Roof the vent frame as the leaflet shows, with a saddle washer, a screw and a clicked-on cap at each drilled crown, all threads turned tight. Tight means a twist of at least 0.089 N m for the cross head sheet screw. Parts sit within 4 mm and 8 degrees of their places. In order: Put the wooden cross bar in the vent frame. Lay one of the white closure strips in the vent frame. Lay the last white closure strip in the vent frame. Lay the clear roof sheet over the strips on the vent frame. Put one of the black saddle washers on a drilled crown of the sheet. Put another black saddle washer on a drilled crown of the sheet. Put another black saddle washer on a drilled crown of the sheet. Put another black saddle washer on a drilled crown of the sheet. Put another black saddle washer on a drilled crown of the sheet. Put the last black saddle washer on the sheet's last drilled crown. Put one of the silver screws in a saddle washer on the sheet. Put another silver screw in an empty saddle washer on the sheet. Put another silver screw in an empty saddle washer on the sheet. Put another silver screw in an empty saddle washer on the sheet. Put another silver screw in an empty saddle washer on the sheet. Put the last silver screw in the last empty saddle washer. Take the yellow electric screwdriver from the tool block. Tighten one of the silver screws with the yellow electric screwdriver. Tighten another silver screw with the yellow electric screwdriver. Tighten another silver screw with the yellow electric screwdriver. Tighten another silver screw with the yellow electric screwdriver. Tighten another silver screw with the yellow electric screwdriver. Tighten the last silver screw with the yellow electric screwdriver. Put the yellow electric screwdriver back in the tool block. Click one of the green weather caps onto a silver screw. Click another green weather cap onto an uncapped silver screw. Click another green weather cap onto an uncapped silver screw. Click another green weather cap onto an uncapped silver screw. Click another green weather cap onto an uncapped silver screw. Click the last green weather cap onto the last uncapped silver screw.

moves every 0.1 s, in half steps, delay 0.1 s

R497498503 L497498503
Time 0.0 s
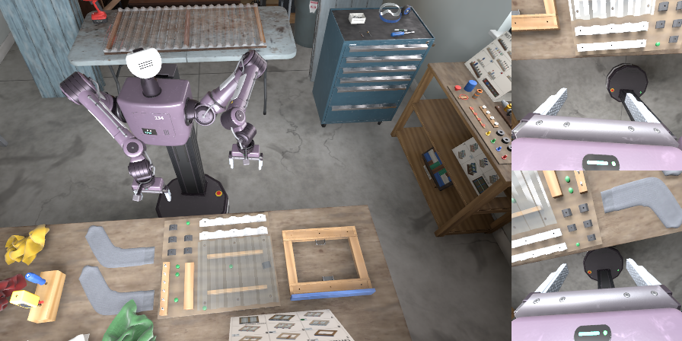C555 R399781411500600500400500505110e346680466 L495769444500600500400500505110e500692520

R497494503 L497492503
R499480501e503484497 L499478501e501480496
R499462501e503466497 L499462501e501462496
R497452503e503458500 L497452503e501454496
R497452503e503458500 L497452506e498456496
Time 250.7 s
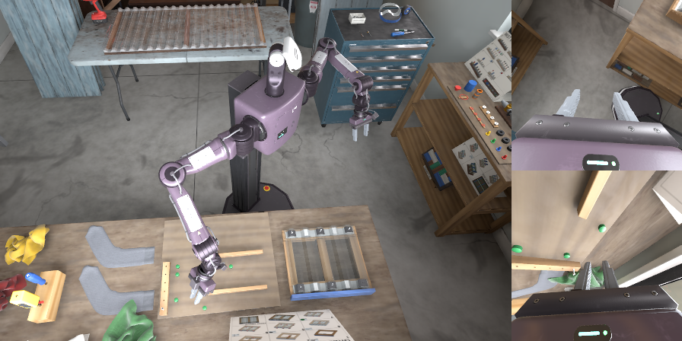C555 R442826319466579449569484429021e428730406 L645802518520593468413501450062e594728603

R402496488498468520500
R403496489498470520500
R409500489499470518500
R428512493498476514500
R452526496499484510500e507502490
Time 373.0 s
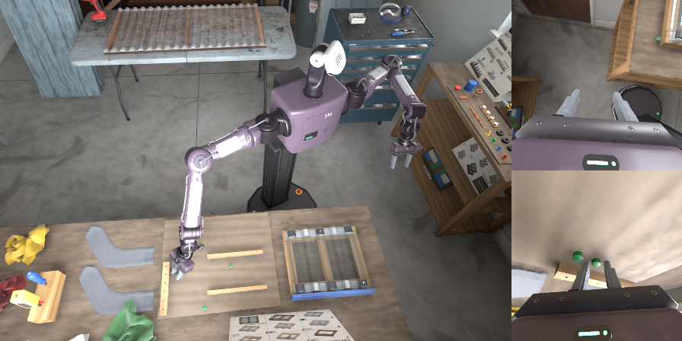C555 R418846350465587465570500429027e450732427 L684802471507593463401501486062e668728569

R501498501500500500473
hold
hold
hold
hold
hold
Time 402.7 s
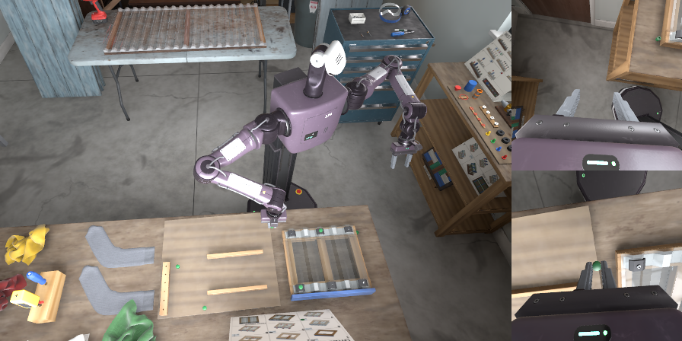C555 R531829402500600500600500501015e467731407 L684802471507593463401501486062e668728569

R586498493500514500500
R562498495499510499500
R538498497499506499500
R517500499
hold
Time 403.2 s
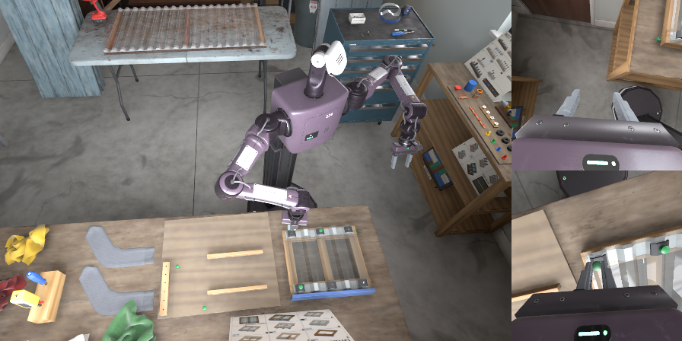C555 R550828400500600500600500491015e481733397 L684802471506593463401501486062e668728569

hold
hold
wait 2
R496498502
R494498500500502500500
hold
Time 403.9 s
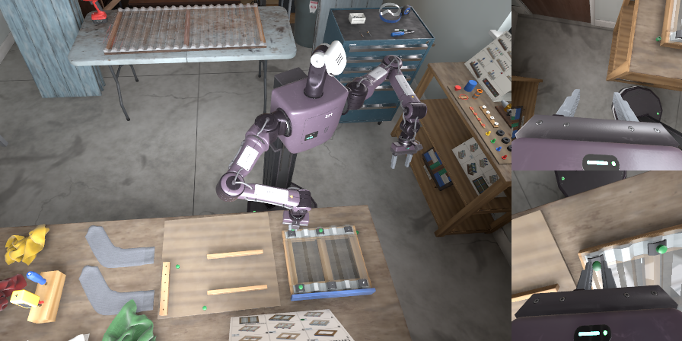C555 R550828400500600500600500491015e481733397 L684802471506593463401501486062e668728569

hold
hold
R499500501
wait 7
R498506496
R498514490
R498516490
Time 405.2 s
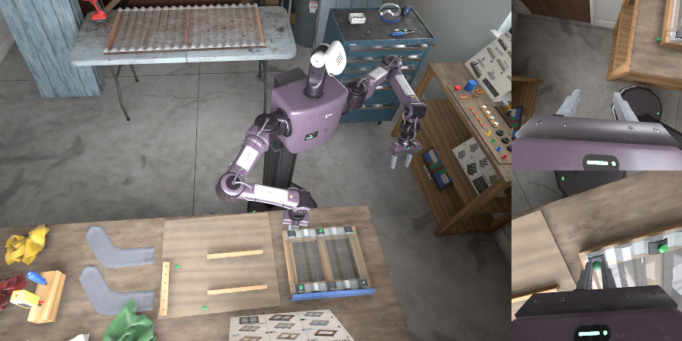C555 R549830399500600500600500490015e481734397 L684802471506593463401501486062e668728569

R498516493
R497514497
R497512500
R497512500
R497512500
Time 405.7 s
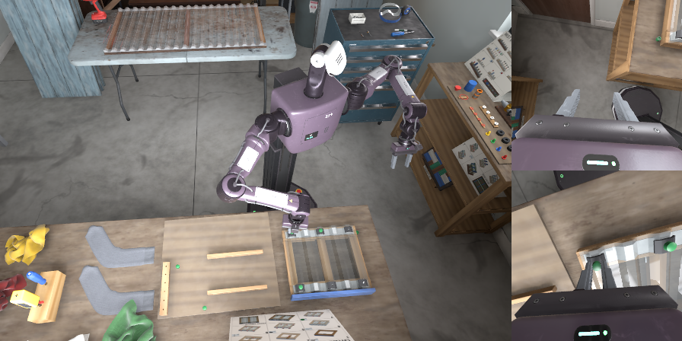C555 R549833397500600500600500490015e482735397 L684802471506593463401501486062e668728569

R499512501
R499512501
R497512500
R497512500
hold
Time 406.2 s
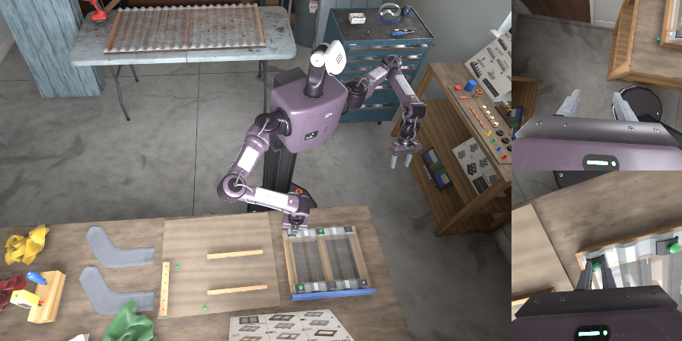C555 R549835397500600500600500491015e482736397 L684802471506593463401501486062e668728569

hold
R497508500
R497504500
R497500500
R497496500
hold
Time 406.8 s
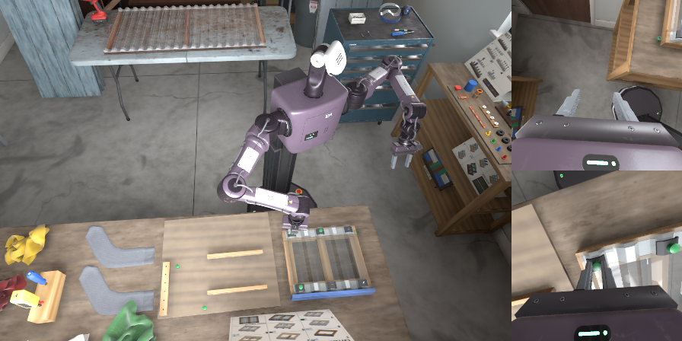C555 R549835397500600500600500491015e482736397 L684802471506593463401501486062e668728569

hold
hold
R499496501500500500510
R499496501500500500507e503492497
hold
hold
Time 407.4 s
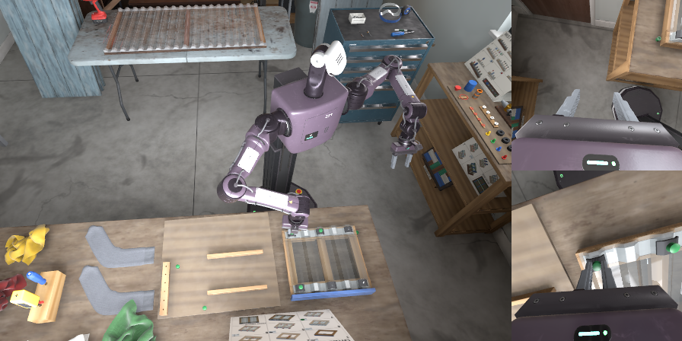C555 R549835397500600500600500491015e482735397 L684802471506593463401501486062e668728569

R499496501
hold
hold
hold
R497486500
R492474500499500499507
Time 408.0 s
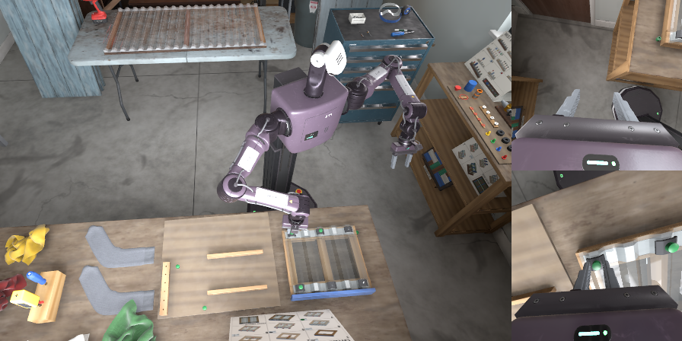C555 R549834397500600500600500490022e482735397 L684802471506593463401501486062e668728569

R466474493
R436480484497500500500
R411488475494500500500
R398496471494500500500
R396500471494500500500
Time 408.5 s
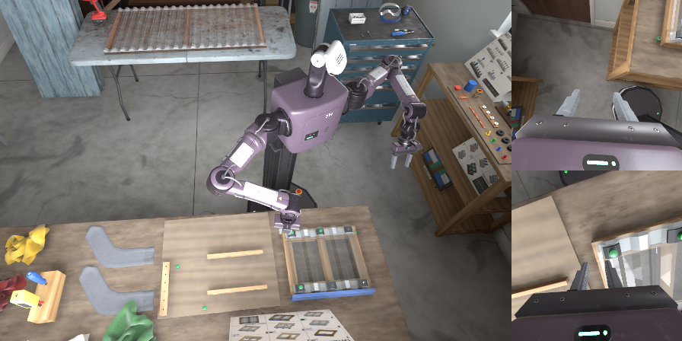C555 R534829393500600497600500490029e465731408 L684802471506593463401501486062e668728569

R396500471493500502500
R396500471493500502500
R396500471494500500500
R396498471494500500500
R396498471493500502500e466498569
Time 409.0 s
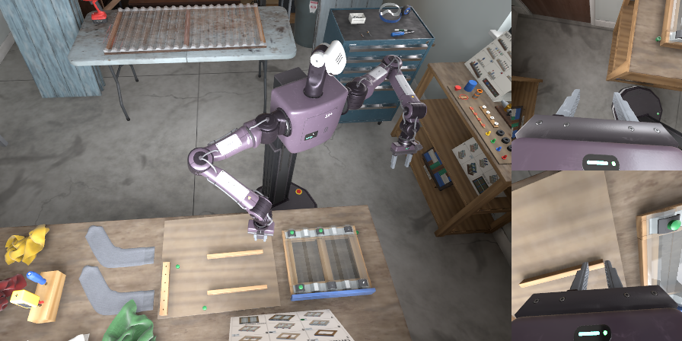C555 R509829385500600492600500490029e451730425 L684802471506593463401501486062e668728569

R398500471493500502500e474500563
R398500471494500500500e478500556
R398498471494500500500e486500547
R397500473494500500500e486498542
R396498471493500502500e491498533
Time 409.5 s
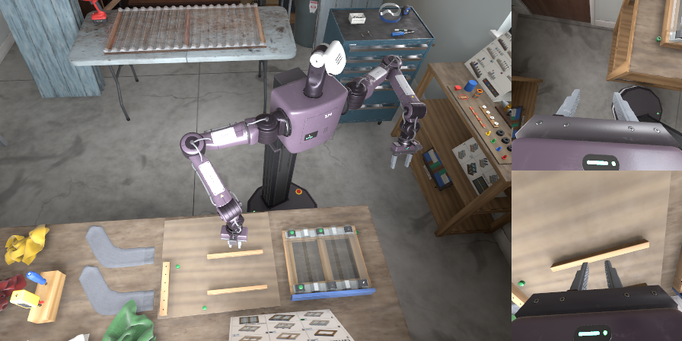C555 R478829376499599486600499491029e442729444 L684802471507593463401501486062e668728569

R397498473493500502500e494496524
R398498471493500502500e498500517
R398498471493500502500
R397498473494500500500
R397498473494500500500
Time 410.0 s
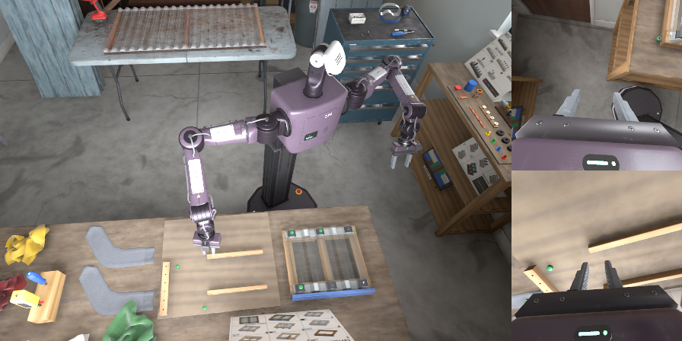C555 R452829369498598481600500491029e441729448 L684802471507593463401501486062e668728569

R398498471493500502500
R400500473493500502500e508504477
R413510476493500502500e507508471
R430522481e511508464
R453534489496500502500
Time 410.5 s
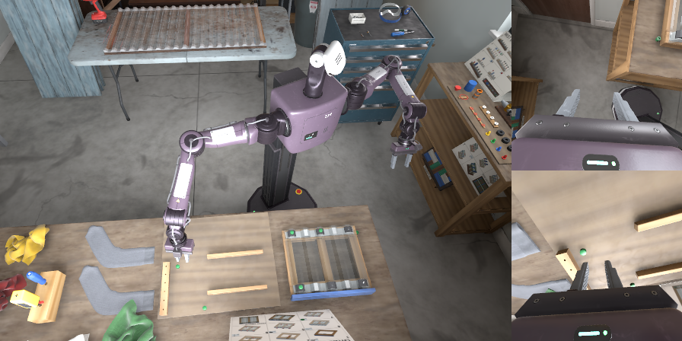C555 R425830361498597476600500491029e443729443 L684802471507593463401501486062e668728569

R473540494
R489536498
R496528502
R500514503
R502504504
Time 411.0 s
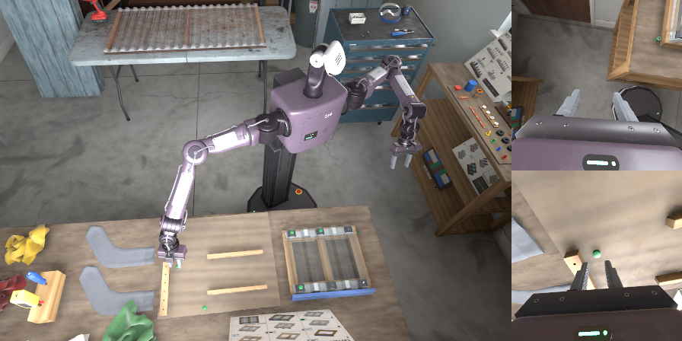C555 R417840358498597474600500491029e446730434 L684802471507593463401501486062e668728569

hold
hold
R501496501
hold
R501502501
R502508504
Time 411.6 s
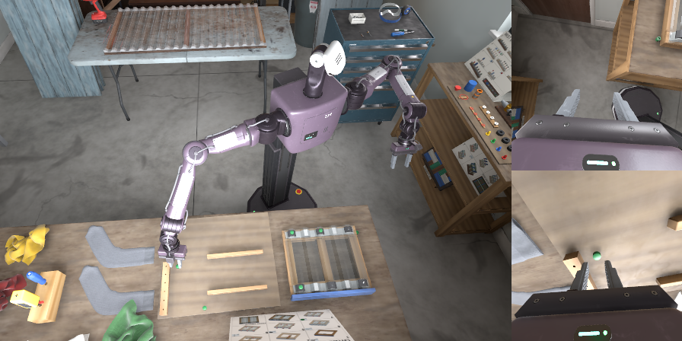C555 R417840359498597474600500491029e446730434 L684802471507593463401501486062e668728569

R500514506
R500518506
R500518503
R501516501
R500512503
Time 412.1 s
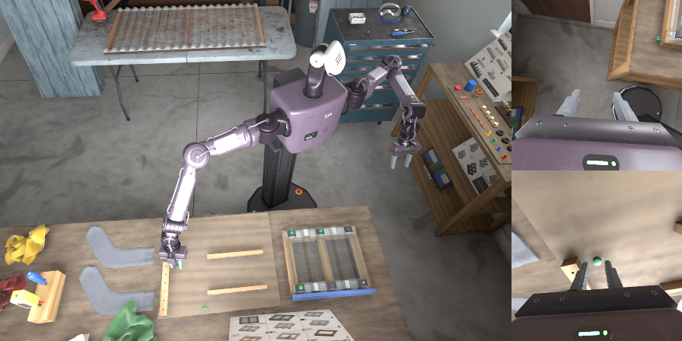C555 R417845359498597474600500491029e447731431 L684802471507593463401501486062e668728569

hold
hold
hold
R501496501500500500470
hold
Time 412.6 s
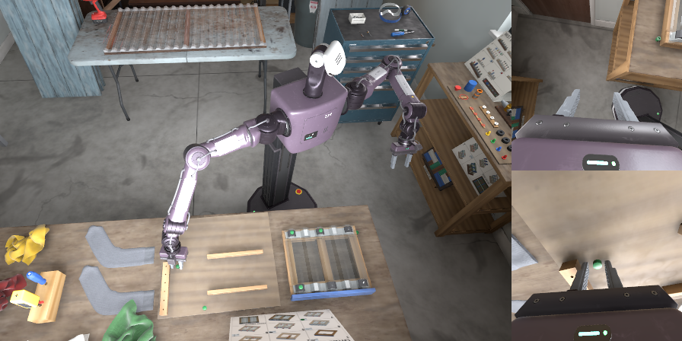C555 R417847359498597474600500491029e448731430 L684802471507593463401501486062e668728569

hold
hold
hold
R500498503
hold
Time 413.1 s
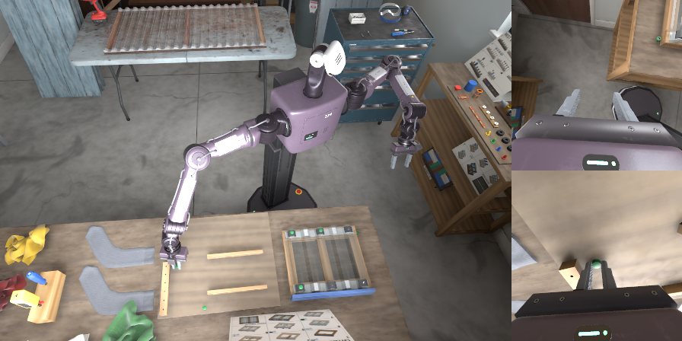C555 R417846359498597474600500491016e448731430 L684802471507593463401501486062e668728569

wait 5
R503498503
hold
hold
hold
R500486503
R500470503
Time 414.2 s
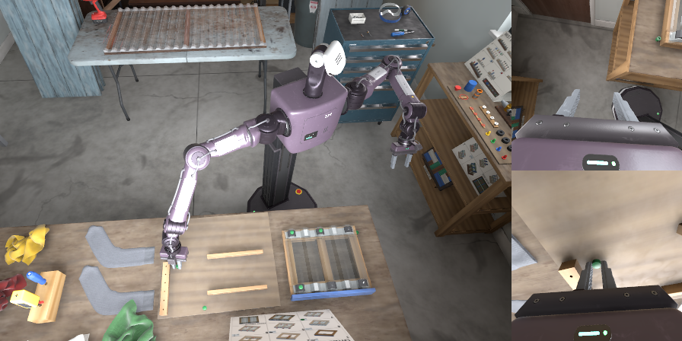C555 R418846359498597474600500491015e448731430 L684802471507593463401501486062e668728569

R500452503e485488527
R506438503e484482532
R524430501500498500500
R551432495500494500500
R578458493500492500500
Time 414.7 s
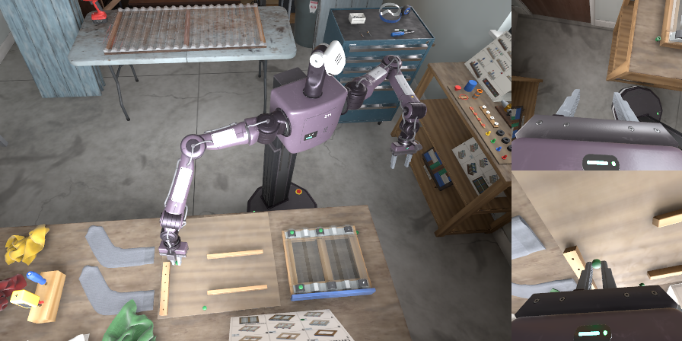C555 R421831359498596474600500492015e444728439 L684802471507593463401501486062e668728569

R597486489501488499500
R606498489501488499500
R607500488500488500500
R604500490500488500500
R604498490500488500500
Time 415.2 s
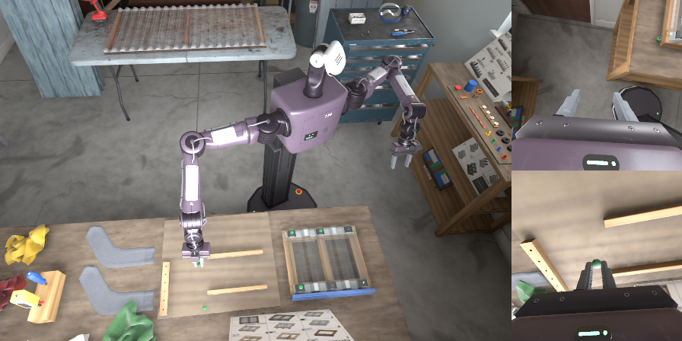C555 R448828356500597474600500503015e444727440 L684802471507593463401501486062e668728569

R606498492500486500500
R606498489499486499500
R606498489500488497500
R606498489501488499500
R606498489500488500500
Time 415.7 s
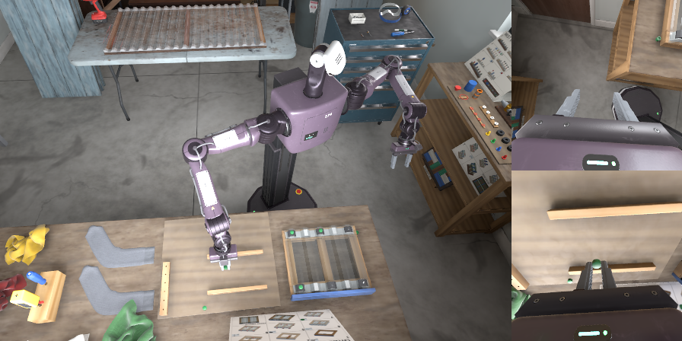C555 R477828352504597475599500515015e447728433 L684802471507593463401501486062e668728569

R604500490500488500500
R604498490500488500500
R604498490500488500500
R604498490500486500500e544506440
R604498490500486500500e550502440
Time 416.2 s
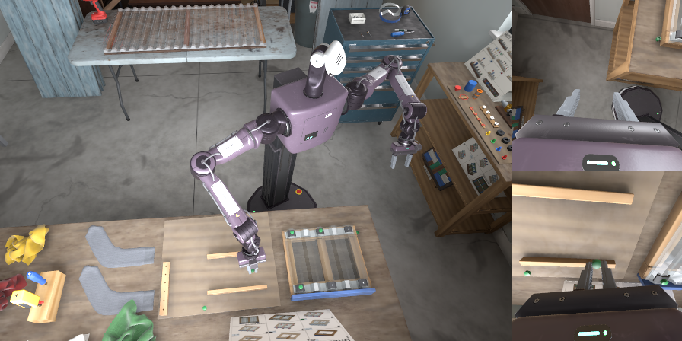C555 R506828349507597476596500527015e455732419 L684802471507593463401501486062e668728569

R604498488499488499500
R603500492500488500500
R603498492500488500500
R604498490499488499500
R603498489499488499500
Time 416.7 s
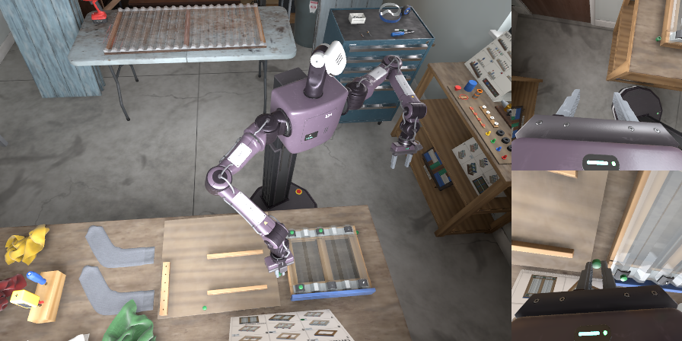C555 R535828346510597477593500538015e470733404 L684802471507593463401501486062e668728569

R603498489500488500500
R604498490500488500500
R604498490499488499500
R604498490499488499500e592502471
R602498491500488500500
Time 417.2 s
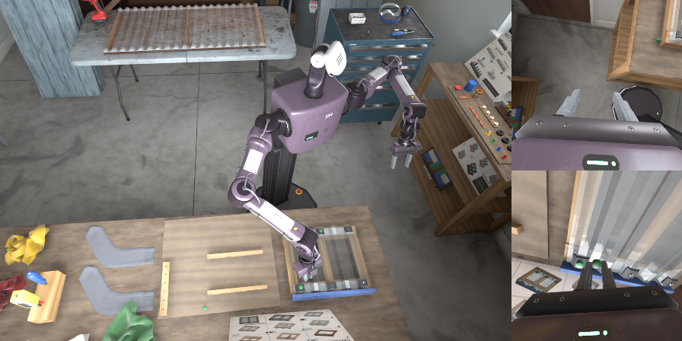C555 R564828343513597478588499548015e491736393 L684802471506593463401501486062e668728569

R594496489499488501500
R583498493500488500500
R559498495499492499500
R535498497499496499500
R513498498
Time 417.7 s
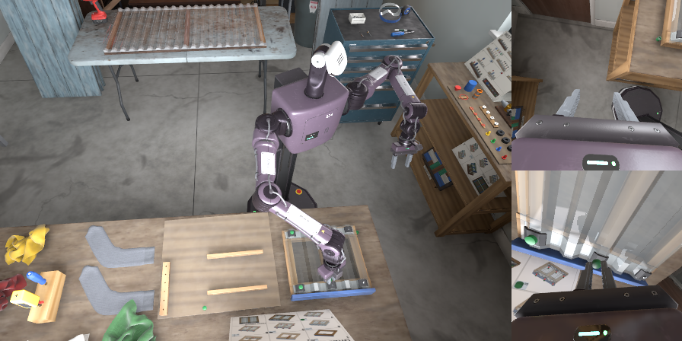C555 R587828340514597479583500556015e514737389 L684802471506593463401501486062e668728569

hold
hold
R499500501
hold
hold
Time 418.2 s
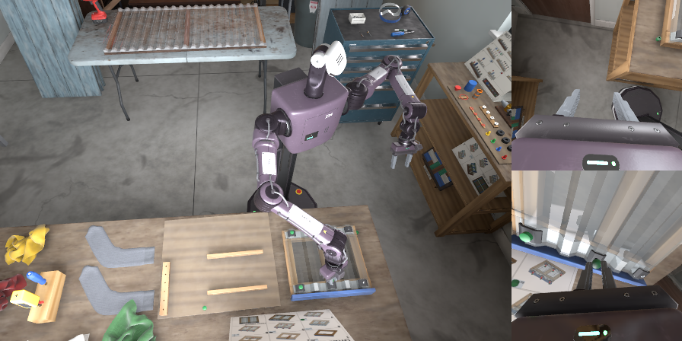C555 R588828340515597479582500557015e516737390 L684802471506593463401501486062e668728569

hold
R496498502
hold
hold
R501504496
R504510490
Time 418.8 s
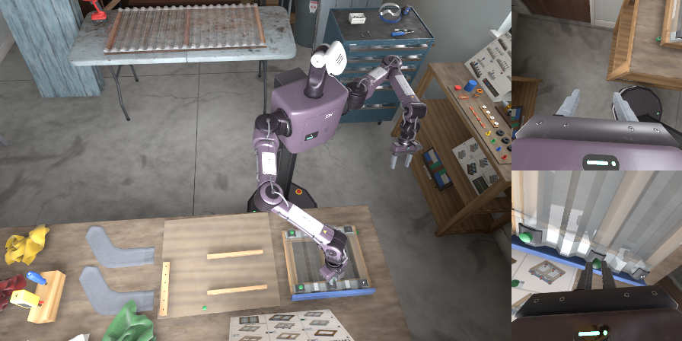C555 R588828340515597479582500557015e516737389 L684802471506593463401501486062e668728569

R505516488
R505516488
R503514494
R499512499
R499512501
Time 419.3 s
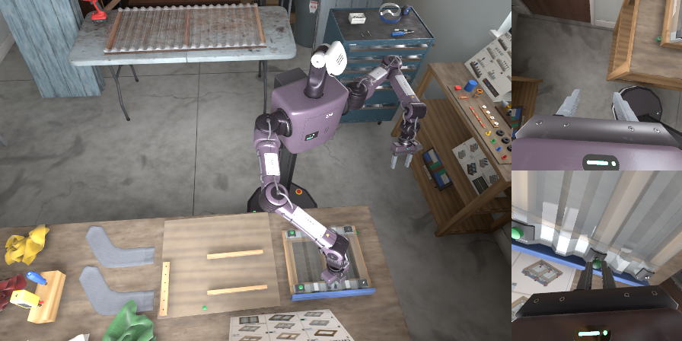C555 R590832337515597479582500557015e520739390 L684802471506593463401501486062e668728569

R497512500
R497512500
R496516502
R496518502
hold
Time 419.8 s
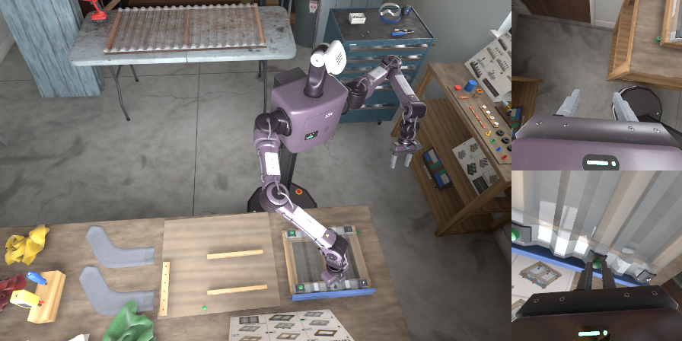C555 R590834337515596478582500557015e521740390 L684802472506593463401501486062e668728569

hold
R496512502
R496506502
R496500502
R497496503
R497494503
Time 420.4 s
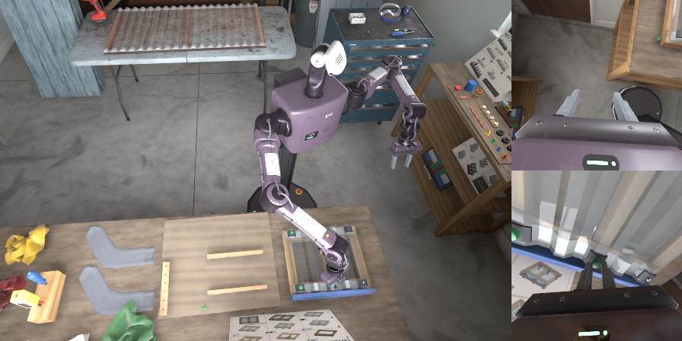C555 R590834337515597479582500557015e521740390 L684802471506593463401501486062e668729569

hold
hold
hold
hold
hold
R496500499
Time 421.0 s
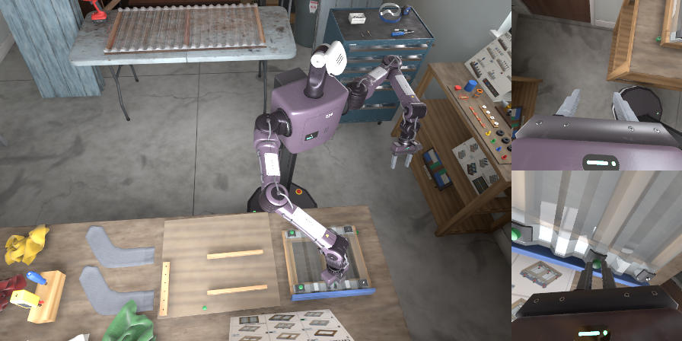C555 R590833337515597479582500557015e521740390 L684802471506593463401501486062e668728569

hold
hold
hold
R496492502
R496484502
R495476506
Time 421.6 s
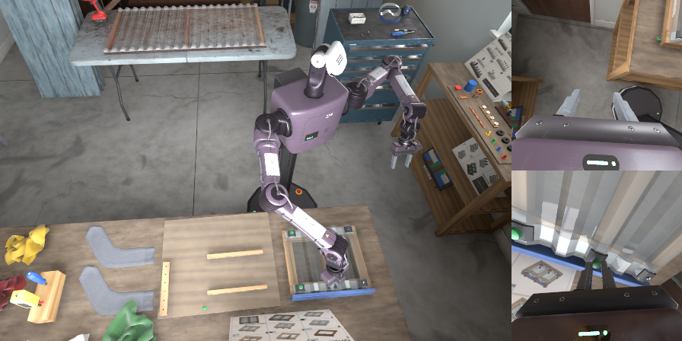C555 R589832337515597479582500557015e520740390 L684802471506593463401501486062e668728569

R492474512
R488482513
R486494515
R490498510
hold
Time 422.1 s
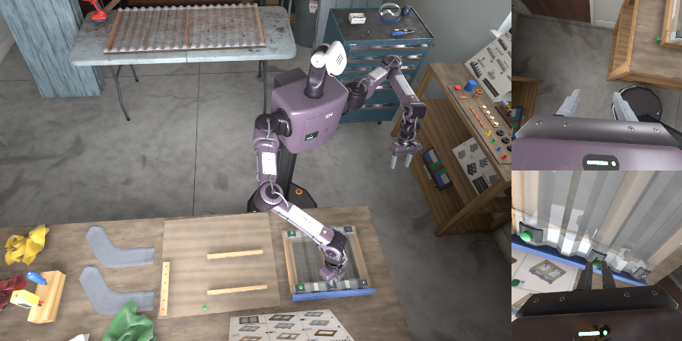C555 R587828340515597479582500557015e515737390 L684802471506593463401501486062e668728569

hold
R499500501
hold
hold
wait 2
R500504497
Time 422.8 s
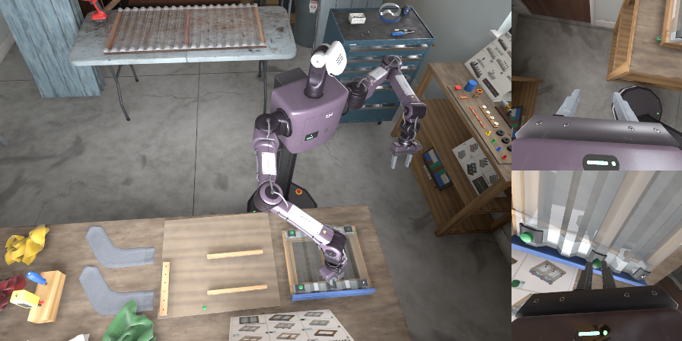C555 R587828340515597479582500557015e515737390 L684802471506593463401501486062e668728569

R505510491
R507514490
R505514488
R503512491
R500510497
